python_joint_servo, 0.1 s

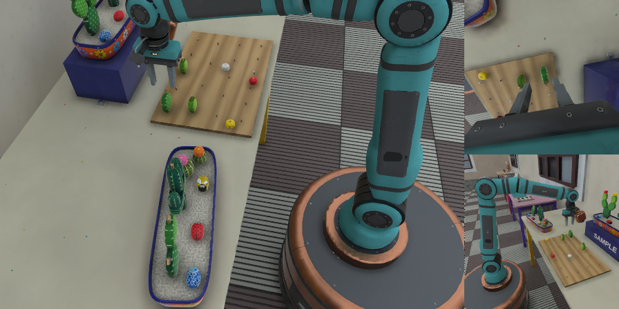R joints 10 6 100 1 74 81, 705 -109 891, 0 1 -100, 100 -1 0, 43. Camera 376 655 1583, 11 -61 -78, -98 -18 0
arm.servo_j([0.171, 0.111, 1.740, 0.010, 1.289, 1.406])
arm.gripper.move(0.043)

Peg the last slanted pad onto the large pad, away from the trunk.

arm.servo_j([0.187, 0.132, 1.764, 0.004, 1.242, 1.399])
